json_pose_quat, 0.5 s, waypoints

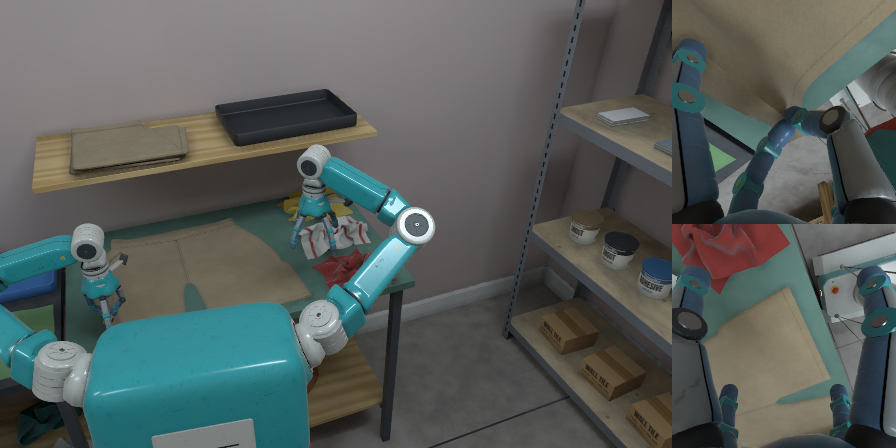R 390 -315 1009, 0 1 -100, -48 88 1, 126, tips 0 -73 123, 72 0 123, 0 72 123, -72 0 123. L 325 221 897, 1 -1 -100, 16 -99 1, 0, tips 0 10 123, 75 0 122, 0 2 115, -75 0 122. Base. Camera -828 -92 1858, 81 -19 -55, -22 -98 0
{"right": {"position": [0.390, -0.315, 1.009], "rotation": [0.002, -0.248, 0.969, 0.005], "gripper": 0.126, "thumb": [0.000, -0.073, 0.123], "index": [0.072, 0.000, 0.123], "middle": [0.000, 0.072, 0.123], "ring": [-0.072, 0.000, 0.123]}, "left": {"position": [0.325, 0.221, 0.897], "rotation": [0.003, 0.997, 0.079, 0.004], "gripper": 0.000, "thumb": [0.000, 0.010, 0.123], "index": [0.075, 0.000, 0.122], "middle": [0.000, 0.002, 0.115], "ring": [-0.075, 0.000, 0.122]}, "base": [0.000, 0.000, 0.000]}

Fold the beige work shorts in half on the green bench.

{"left": {"position": [0.343, 0.148, 0.926], "thumb": [0.000, -0.015, 0.102], "middle": [0.000, 0.022, 0.096], "ring": [-0.076, 0.000, 0.122]}}
